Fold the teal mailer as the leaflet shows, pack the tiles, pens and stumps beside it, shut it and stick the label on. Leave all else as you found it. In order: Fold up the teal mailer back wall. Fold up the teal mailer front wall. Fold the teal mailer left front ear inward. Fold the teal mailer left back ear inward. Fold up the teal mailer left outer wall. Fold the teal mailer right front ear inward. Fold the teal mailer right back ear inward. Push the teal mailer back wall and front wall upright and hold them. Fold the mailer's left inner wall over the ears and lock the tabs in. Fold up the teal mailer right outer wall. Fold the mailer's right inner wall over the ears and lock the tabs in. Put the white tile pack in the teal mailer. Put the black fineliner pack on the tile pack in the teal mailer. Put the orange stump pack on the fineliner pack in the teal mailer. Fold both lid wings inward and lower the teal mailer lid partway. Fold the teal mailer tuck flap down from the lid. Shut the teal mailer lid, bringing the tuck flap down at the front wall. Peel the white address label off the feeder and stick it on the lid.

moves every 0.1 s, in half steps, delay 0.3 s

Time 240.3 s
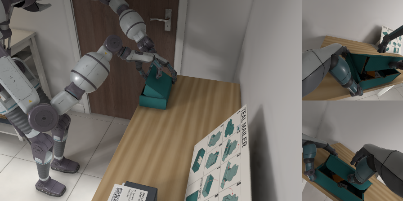C537 R500664518535594497593465492040t521528654i529588654m506588654e385671444 L510686544488564424403509523119t523515650i529360646m506366653e429601667

R502512499t502506499e498498492
R500520500
R498528501
R494532502500498500500t501504499
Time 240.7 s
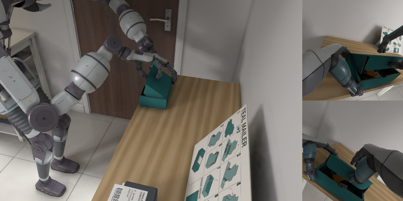C537 R500665518535594497593465492038t521529653i529588654m506588654e384670444 L510686544488564424403509523119t522515650i530360646m505366653e428601667

R492530502499498504500t501502500
R490524501499496511500t500502500
R488518502500496521500i501500500m499499500
R488514502503496529500
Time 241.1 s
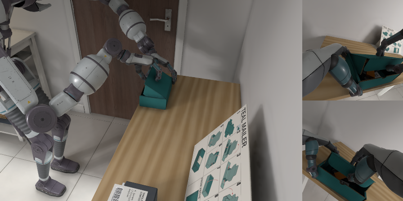C537 R498669518535594498593465493038t522530653i529588654m506588654e382672443 L510687544488564424403509523119t521515650i530360646m505366653e428601668

R490512503502496535500
R493514504502498539500t499506499i500497500m500495500e546480519
R499514502502498541500i500498500m501498500e551476522
R499516502501498537500t499508498i500495499m501497499e549470508
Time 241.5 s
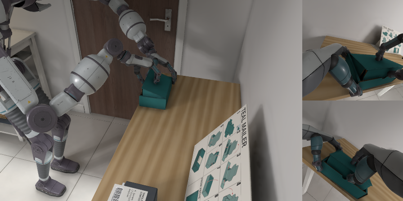C537 R495672519522598499597478495044t523527654i530590655m505592655e385670445 L510687544488564424403509523119t521516649i530360647m506366653e428601668

R501518502501498529500e543466491
R499518502501500518500t500496501i500496500m500498500e527476487
Ri500496500
R496502501500500506500t500494501e511492495
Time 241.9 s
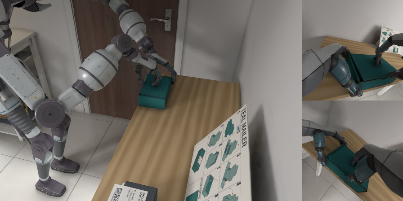C537 R494674519498600500600502495036t522534652i530591655m506589654e395664446 L510687544487564424403509524119t521517649i530360647m506367653e429600667

R498486499t500501500i500497500m500499500e519482486
R496468489t500505500i500496500m500495500e523468466
R494456473499500498500i500495500m500495500e521460447
R487460443498502494500i500494500m500495500e498470432 L503502497
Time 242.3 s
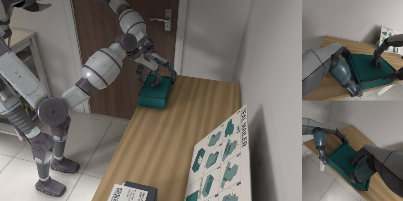C537 R493675519492600501600508495039t522529653i530588655m506588655e398662444 L510687544487564424403509524119t521517649i530360647m506366653e429600667

R477474419500504492500t500503499i500497499m500499499e470488423 L507502496500502500500
R471484400500504492500t499500500i500499500m500499500 L515502495500504500500
R470490390499504490500t500503499i500497499m500499499 L523502493
R471492385499504490500t500508498i500494499m500496499 L529502491500504500500
